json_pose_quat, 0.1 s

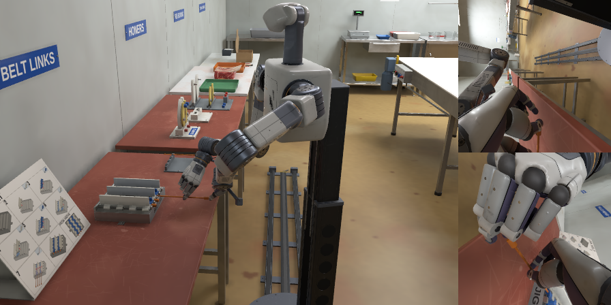R 455 -36 52, 48 -15 -86, 29 96 0, 0, tips 15 39 125, 16 55 126, 7 44 69, -10 41 61, -22 40 55. L 347 -12 50, 47 -49 -73, 72 69 0, 3, tips 16 -34 124, 15 -61 125, 6 -43 74, -10 -40 66, -21 -39 59. Base. Camera 610 1558 848, -19 -91 -36, -98 20 0
{"right": {"position": [0.455, -0.036, 0.052], "rotation": [0.258, 0.140, 0.955, -0.040], "gripper": 0.000, "thumb": [0.015, 0.039, 0.125], "index": [0.016, 0.055, 0.126], "middle": [0.007, 0.044, 0.069], "ring": [-0.010, 0.041, 0.061], "little": [-0.022, 0.040, 0.055]}, "left": {"position": [0.347, -0.012, 0.050], "rotation": [0.336, 0.363, 0.857, -0.145], "gripper": 0.003, "thumb": [0.016, -0.034, 0.124], "index": [0.015, -0.061, 0.125], "middle": [0.006, -0.043, 0.074], "ring": [-0.010, -0.040, 0.066], "little": [-0.021, -0.039, 0.059]}, "base": [0.000, 0.000, 0.000]}

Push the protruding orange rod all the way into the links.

{"right": {"position": [0.465, -0.039, 0.052], "thumb": [0.016, 0.044, 0.123], "index": [0.017, 0.050, 0.124], "middle": [0.006, 0.044, 0.068], "ring": [-0.010, 0.041, 0.060], "little": [-0.021, 0.040, 0.055]}, "left": {"position": [0.357, -0.016, 0.050], "rotation": [0.337, 0.363, 0.857, -0.145], "gripper": 0.004, "thumb": [0.015, -0.033, 0.125], "little": [-0.021, -0.039, 0.060]}}
